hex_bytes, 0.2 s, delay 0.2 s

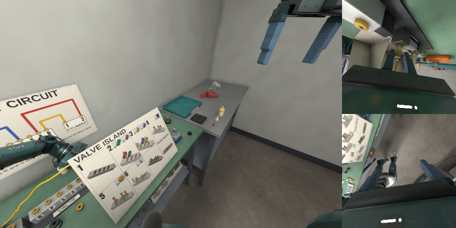R 265 37 285, 0 100 0, 99 0 13, 110. L -373 511 338, 76 65 4, -3 -2 100, 24. Base. Camera 1437, 0 55 83, 100 0 0

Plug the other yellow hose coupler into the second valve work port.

8008008008008008000008777AA74C7DF8F6760C73800800800
